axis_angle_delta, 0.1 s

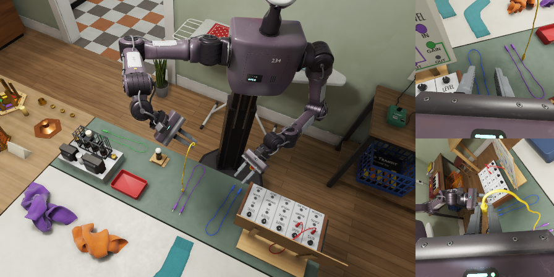R 450 -276 478, 17 79 -59, 64 -54 -54, 10. L 434 -62 211, 52 -60 -61, -76 -65 0, 34. Base. Camera 1021 -272 1277, -59 5 -80, 0 100 7

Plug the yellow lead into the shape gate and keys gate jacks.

right position: 0.3 0.1 6.1; rotation: 0.02 -0.96 0.26 15.2; gripper: 0.0
left position: 0.3 -4.8 0.2; rotation: -0.48 -0.19 -0.86 2.3
base: 0.0 0.0 0.0
